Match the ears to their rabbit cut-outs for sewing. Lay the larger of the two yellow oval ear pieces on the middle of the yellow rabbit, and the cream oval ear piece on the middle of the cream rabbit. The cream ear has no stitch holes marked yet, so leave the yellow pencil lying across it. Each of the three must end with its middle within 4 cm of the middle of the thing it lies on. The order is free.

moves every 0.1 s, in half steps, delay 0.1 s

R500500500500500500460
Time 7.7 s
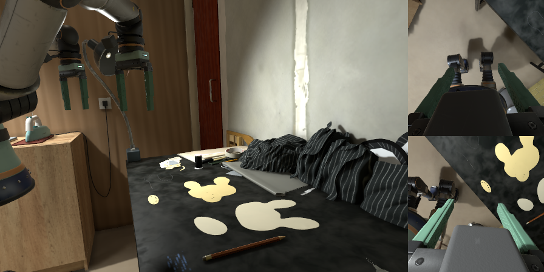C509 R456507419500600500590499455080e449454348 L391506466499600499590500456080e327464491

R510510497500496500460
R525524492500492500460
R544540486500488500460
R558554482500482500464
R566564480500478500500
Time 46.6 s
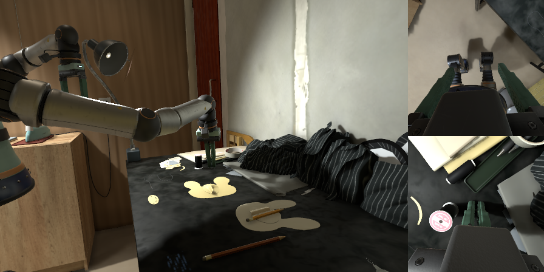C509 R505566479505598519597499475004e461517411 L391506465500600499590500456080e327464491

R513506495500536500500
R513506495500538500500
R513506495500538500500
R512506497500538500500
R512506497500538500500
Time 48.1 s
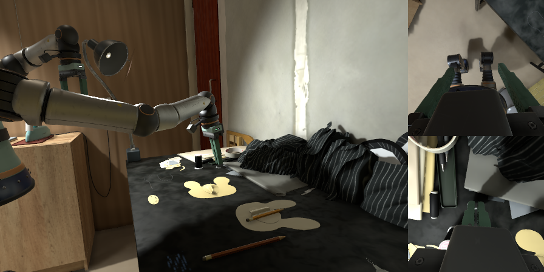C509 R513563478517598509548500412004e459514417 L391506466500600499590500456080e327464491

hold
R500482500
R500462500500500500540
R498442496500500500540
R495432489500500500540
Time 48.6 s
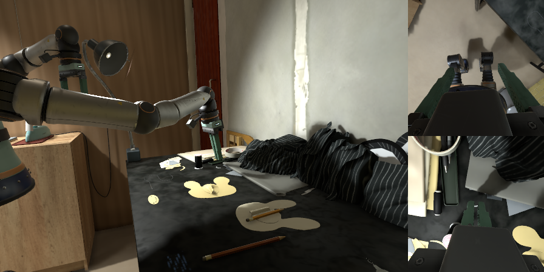C509 R512557478517598509548500412010e460512417 L391506466500600499590500456080e327464491

R490426479500500500540
R485424468500500500540
R483432464500500500540
R483446464498500502538e515486467
R485460470e511490475
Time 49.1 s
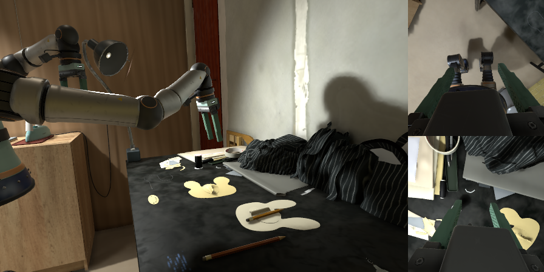C509 R509538471518598509548500412056e463509411 L391506466500600499590500456080e327464491

R488468477e506496482
R493484487e503498490
R498496496500500500500
R500500500
hold
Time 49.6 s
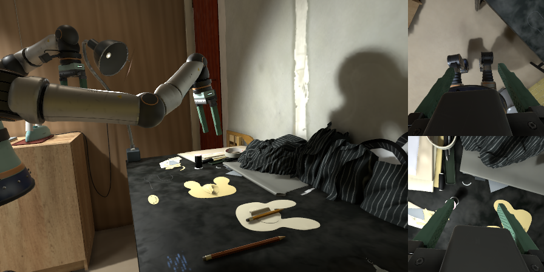C509 R507533467517598509548499412080e465507407 L391506466500600499590500456080e327464491

hold
hold
hold
hold
hold
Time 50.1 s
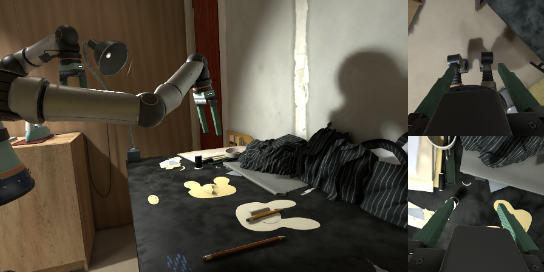C509 R507533467517598509548499412080e465507407 L391506466500600499590500456080e327464491

hold
hold
hold
hold
hold
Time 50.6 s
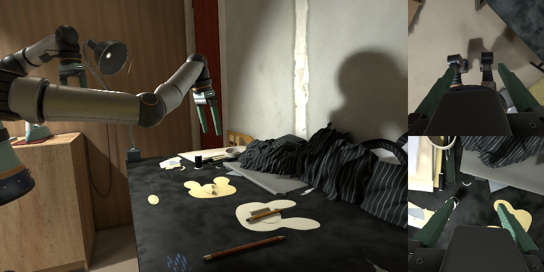C509 R507533467517598509548499412080e465507407 L391506466500600499590500456080e327464491

done
